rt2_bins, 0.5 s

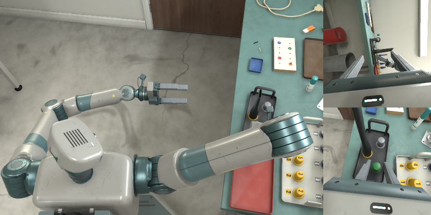R 361 -656 926, 55 -14 -82, -25 -97 0, 48. L 509 -323 963, -5 -100 -4, 0 -4 100, 103. Camera -264 -326 2213, 49 7 -87, 0 -100 -8

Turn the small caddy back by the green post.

0 100 134 167 128 127 128 107 128 128 128 128 128 128 49
